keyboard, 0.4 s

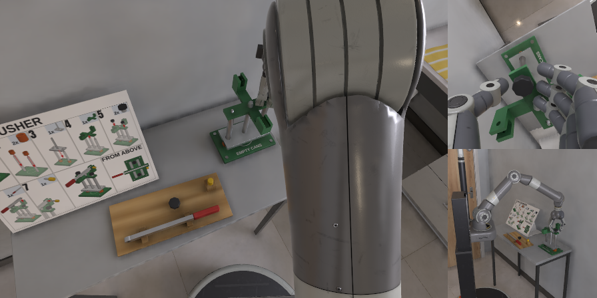R 173 579 518, 0 100 0, -12 0 -99, 43, tips 0 -34 176, 30 30 178, 0 32 178, -30 31 178. Base. Camera 804, 6 87 49, 100 -7 0

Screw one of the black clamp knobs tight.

> d1 r3 s2 q29 index 0 1 0
